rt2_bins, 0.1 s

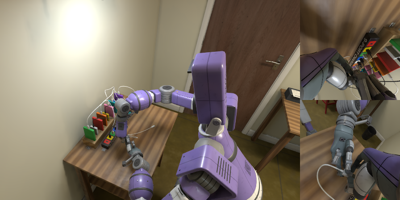R 522 -27 120, 9 -31 -95, -28 90 -32, 4, tips 17 35 106, 18 62 107, 7 45 63, -10 43 56. L 503 -23 123, 67 -66 33, -19 28 94, 2, tips 14 -38 123, 22 -55 126, 5 -55 125, -10 -42 56. Base. Camera 179 590 1049, 24 -71 -66, -92 -38 8

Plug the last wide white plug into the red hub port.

0 128 128 128 128 128 128 255 128 128 128 128 128 128 128 128 128 128 128 128 128 128 128 128 128 128 255 128 128 128 128 128 128 128 128 128 128 128 128 128 128 128
